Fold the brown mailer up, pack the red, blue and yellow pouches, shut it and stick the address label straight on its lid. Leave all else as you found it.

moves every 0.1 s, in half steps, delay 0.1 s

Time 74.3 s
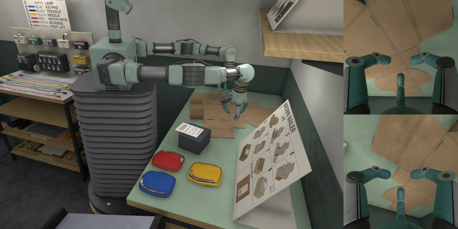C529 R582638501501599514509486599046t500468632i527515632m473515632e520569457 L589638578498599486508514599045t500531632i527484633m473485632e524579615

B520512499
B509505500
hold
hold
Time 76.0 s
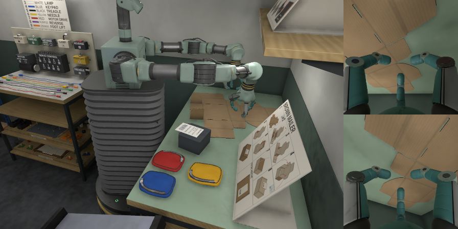C529 R591638505501599514509486599046t500468632i527515632m473515632e529569462 L597638583499599486509514599045t500531632i527484633m473485632e533579621

R497574506 L497576497
R497564503 L497566497
R496550501 L496552499
R496530499 L494530500
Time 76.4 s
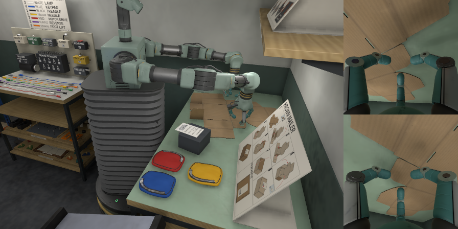C529 R591651506501599514509486599046t500468632i527515632m473515632e530577463 L597651582498599486509514599045t500531632i527484633m473485632e533587619

hold
R497500500
hold
hold
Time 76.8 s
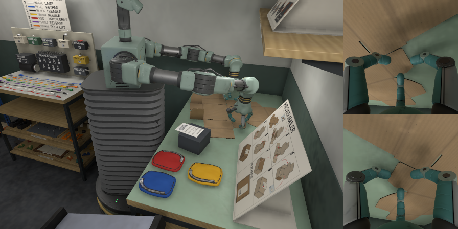C529 R591655506501599514509486599046t500468632i527515632m473515632e530580463 L597655582499599486509514599045t500531632i527484633m473485632e533590619

hold
hold
L496496501
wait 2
R497512503 L496510496
R497522508500498500500 L496520493
R499522516 L494522486
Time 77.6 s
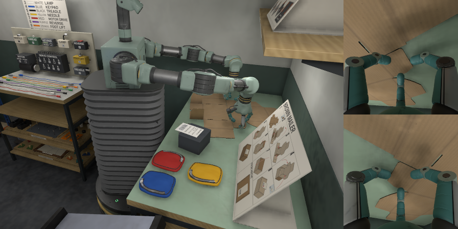C529 R591656506501599514509486599046t500468632i527515632m473515632e530580463 L597656582499599486509514599045t500531632i527484633m473485632e533590619

R499510518501498499500 L496510482
R499496516513500499500 L496496484489500500500
R497486508525500497500t500501500 L496486490476500501500
R496482504538500496500 L494482494463500503500t500498500
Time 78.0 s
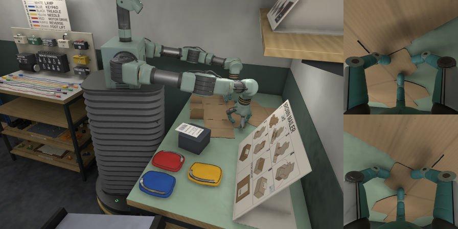C529 R591658509501598517508483598048t500466633i527515632m473515632e530582465 L597658580499599483508517598047t500533633i527484633m473485632e533592617

R496478501545500495500t500504499 L494478497456500504500
R494472500550500496500t500506499 L494474500450500504500t500495499
R496466501550500496500t500507498 L494470500450500504500t500494498
R496456510541500496500t500508498 L493458493459500504500t500492497
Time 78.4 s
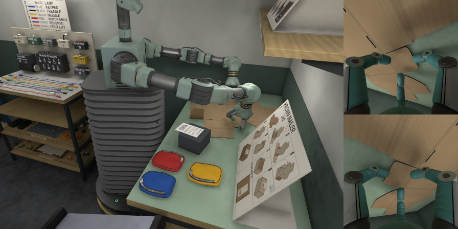C529 R591654508503591541508459591049t500464634i527515632m473515632e526586455 L597654580497591460507541591049t500536634i527484633m473485632e531594622

R497448520528500497500t500508497 L493450482469500503500
R498444535516498499500t500509497 L490444467t500491497
R498446549507498499500 L489446455
R500458559497498500500t500507499 L489456443501502499500t500492499
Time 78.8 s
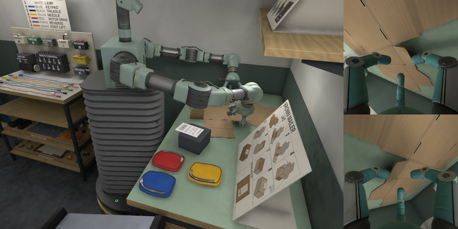C529 R591646511505584554508446584045t500470630i527515632m473515632e524587450 L597646579496584446506554584046t500531631i527484633m473485632e530594626

R501470564490498501500 L490468436508502500500
R501480569487498501500t500500503 L490478433511502500500t500500503
R501490572490500501500t500497504 L489488429511500500500t500503504
R501504575497500500500t500494505 L489500426504500499500t500506505
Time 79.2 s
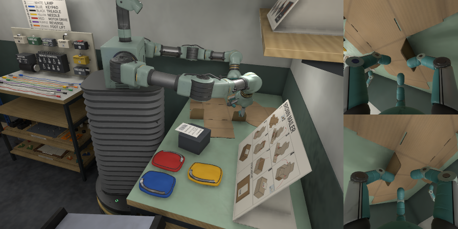C529 R592640521504587550507450586040t500477629i527515632m473515632e527582456 L596640569496586450507551586040t500523628i527484633m473485632e531590623

R503520574506500500500t500493505 L489514426497500500500t500507505
R503532568513500499500t500494503 L490528431490500501500t500506504
R501540558516500499500 L490536439486500503500t500504502
R498546541514502497500t500497501 L492544455486500500500t500503501
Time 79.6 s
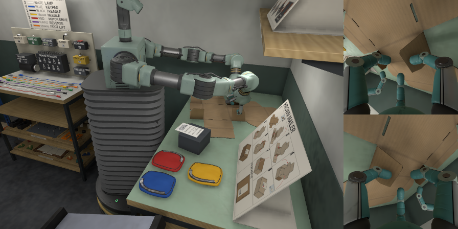C529 R593644533504585552507448585045t500470634i527515632m473515632e530584465 L595643556496586449507552585045t500530634i527484633m473485632e533592617

R497548525511502497500t500498500 L492548469486500500500
R497538514508500497500 L493542482t500502500
R497528508506500500500 L494534489493500501500
Rt500499500 L496520493t500501499
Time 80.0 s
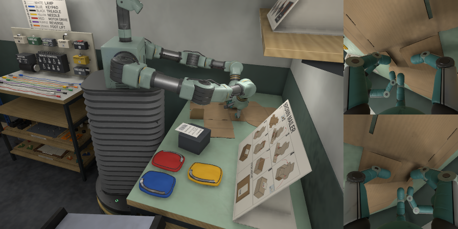C529 R593651538505582558507442581046t500468633i527515632m473515632e530592468 L594651551495582443507558581046t500532633i527484633m473485632e532599612

Rt500499500 L496514496497500500500
hold
Lt500501502
R496512504
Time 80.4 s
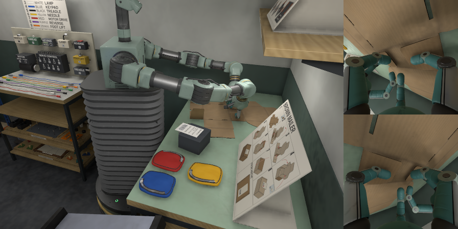C529 R594651538505582557507443582046t500469632i527515632m473515632e530592469 L594651551496582443507557582046t500531632i527484633m473485632e532599612

R496510504t500499502 L496510496
R496498501501500501500 L496504496t500502502
R496480496499498501500 L497494500499500501500
R494456480493500501500t500498502 L497472511503500500500t500501502
R493430462487500501500t500499501 L497444525510500499500
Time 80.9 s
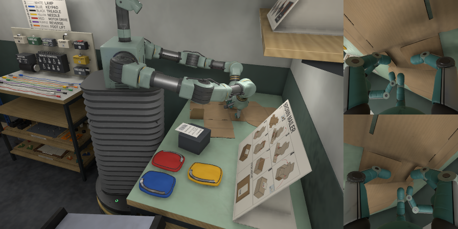C529 R593651538505583556507444582046t500468633i527515632m473515632e530592469 L594651551495582443507557582046t500531633i527484633m473485632e532598612

R490414445480500500500 L497420545516500499500
R489412441476500501500t500501499 L493412552521504496500
R493432450469500503500 L473426544527516490500t500499499
R499458465463498506500 L448446521531532483500t500499498
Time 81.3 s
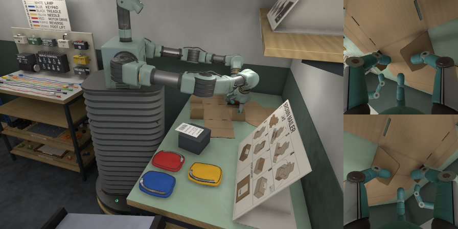C529 R593637528504589546508454588046t500468634i527515632m473515632e530577464 L595639558496588452508548587046t500532635i527484633m473485632e533588619

R502480479462498507500t500501499 L419472493534548478500e498470527
R503490486462500507500 L405494476537558475500e496480518
R503494489463500506500 L400514464534562475500e500492503
R503494489463500506500 L408530461531562478500
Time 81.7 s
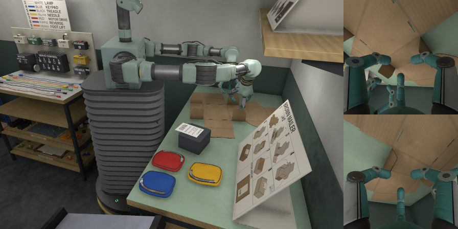C529 R593634524500597525508475596046t500469633i527515632m473515632e532570474 L582635558498596472538527588046t500531633i527484633m473485632e532584624

R503498489465500504500 L427552466524554482500
R501504490466500506500 L445572470521548487500
R500512494475500503500 L461586474517542492500
R497516497484500501500 L469586477514536494500
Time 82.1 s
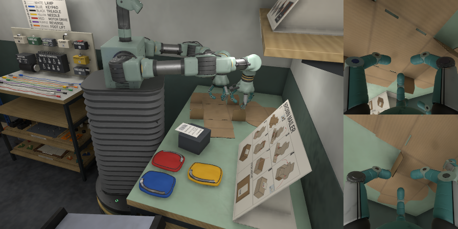C529 R594635521497600505509495599046t500469633i527515632m473515632e534568486 L570645553502599487567509574046t500531633i527484633m473485632e533586620

R497514497493500501500 L479560484508524497500
L489528491503512497500
hold
hold
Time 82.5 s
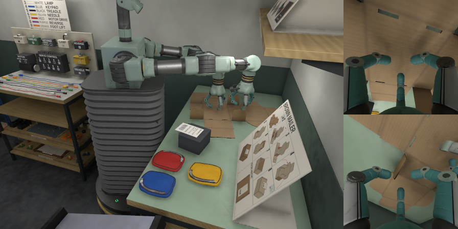C529 R595637521496600500509500600046t500469633i527515632m473515632e534569489 L567655550503600491576504565046t500531633i527484633m473485632e533590618

L497498500500500500500
R494498500
hold
L499498499
L500498500
hold
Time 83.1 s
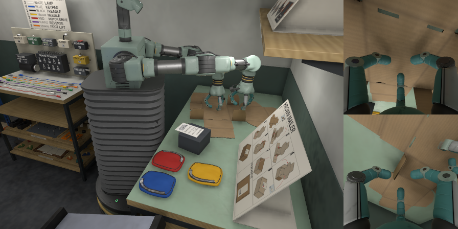C529 R595637521496600500509500600046t500469633i527515632m473515632e534569489 L567655550503600491576504564046t500531633i527484633m473485632e533590618

hold
hold
R493518499t500503500i496498500m504498500 L497510500
R493538499 L497520500
R493554499500498500500i496498500m504498500 L499528501
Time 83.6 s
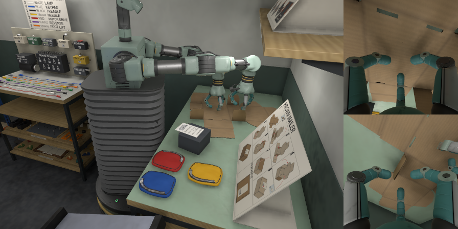C529 R595638521496600500509500600042t500471633i525514632m475515632e534570489 L567656550503600491576504564046t500531633i527484633m473485632e533591618

R496550499t500506500i496498500m504497500 L499526501
R494534500t500505500i496498500m504497500
Rt500504500i496498500m504497500
R497504500t500503500i496497500m504498500
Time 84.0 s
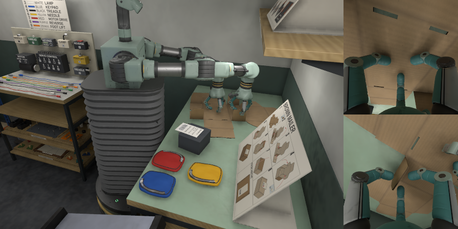C529 R594646521496600500508500600031t500476633i521512632m480511632e534575489 L567658550503600491576504564045t500531632i526484631m473485632e532592617

Rt500503500i496497500m504498500
Rt500503500i496497500m504498500 Lt500501502i501500503
Rt500504500i496498500m504498500
Rt500504500i496498500m504498500 Li502500504
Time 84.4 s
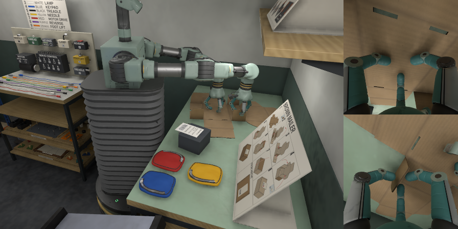C529 R594647521496600500508500600023t500479633i517509633m484509633e534575490 L567659550503600491576504564045t500531631i526484631m473485632e532592617

Rt500504500i496498500m504498500
Rt500504500i496498500m504498500 Lt500501502
Rt500505500i496498500m504497500 Li502500504
Rt500505500i496498500m504497500 Lt500501502
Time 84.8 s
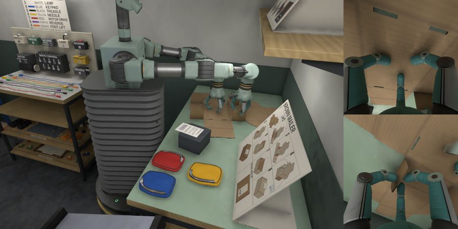C529 R594647521496600500508500600013t500484633i512507633m488507633e534575490 L567658550503600491576504564045t500531632i526484631m473485632e532592617

Rt500505500i496497500m504497500 Lt500501503i503500505
Rt500503500i496497500m505498500 L499514501
R496498499t500499499i495497499m500500499
R486494497499500493500t500502498i498499498m502499498
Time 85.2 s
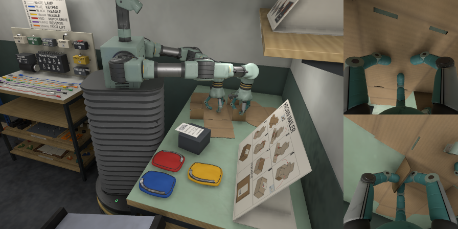C529 R594647521496600500508500600004t500489634i508505634m493505634e534575490 L567658550503600491576504564045t500531633i526484632m473485632e533592617

R472492497499500487500t500505497i497498496m504497496
R458486497497500480500t500507496i495496495m507496495
R446486500499500476500i494496495m508495495 Lt500502502i504500505
R438492503499500473500
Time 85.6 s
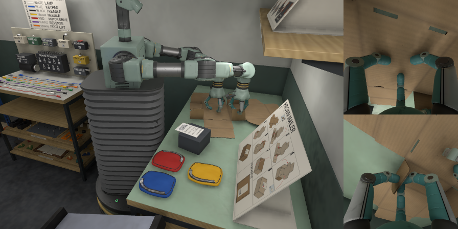C529 R591646521503600499508501600002t500489632i506505632m492505632e533572481 L567658550503600491576504565045t500530633i526484632m473485632e533592617

R434500504499500473500t500506497
R434508507499500473500 Lt500503502
R435518505499500473500
R438530505499500473500 Lt500504501
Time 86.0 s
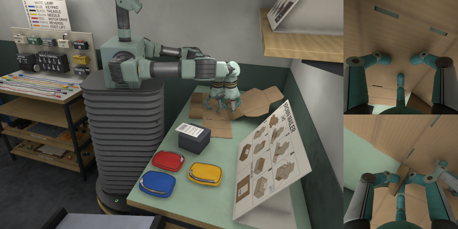C529 R582644521520598498508500600001t500490632i505505632m493504632e531567467 L567658550502600491576504564045t500530633i527485632m473485632e533592617

R443538505497500472500
R449546505497500472500 Li505499504
R456550504497500475500 Li505498505
R470540501499500482500
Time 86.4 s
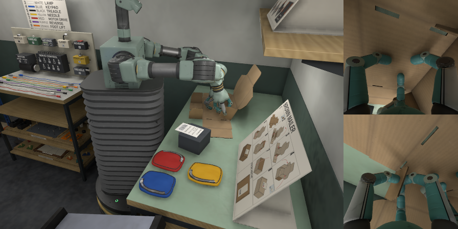C529 R572650522539592497508500600001t500490632i505505632m494505632e529569462 L567658550502600491576504564045t500531632i526486632m473485632e533592617

hold
Li505497505
hold
Li506497505
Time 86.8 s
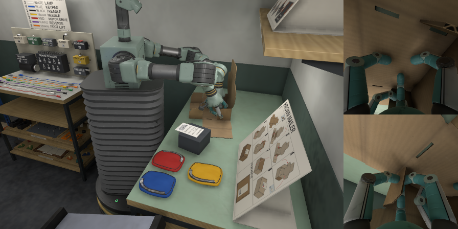C529 R570653522545589497508500600001t500490632i505505632m494505632e529570462 L567658550502600491576504564046t500531632i527485632m473485632e533592617

L499514504
R497504500 L499510504
R500502500 L500504503i506497505
R506500500 L506504503499498499500t500502502
R514500500499496501500 L511502503499496499500i506497505
R525500500500494500500 L517504503499494499500
